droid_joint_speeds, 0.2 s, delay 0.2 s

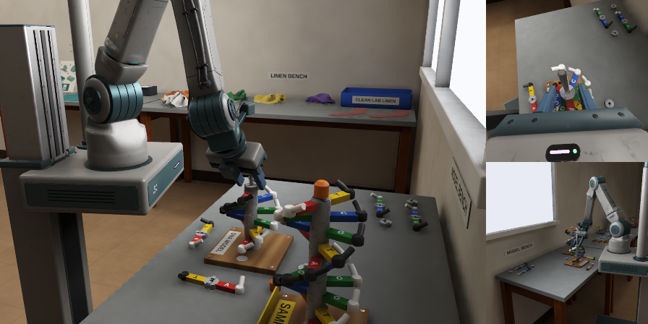R joints 30 29 -12 130 57 55 23, 402 -112 949, 25 60 -76, 92 -38 0, 43. Torso joints 563. Base. Camera 489 -999 1253, -11 95 -28, 99 11 -1

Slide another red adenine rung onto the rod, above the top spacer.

[0.23, -0.28, -0.32, 0.12, 0.00, -0.04, 0.32, 0.61, 0.000, 0.000, 0.000, 0.00]
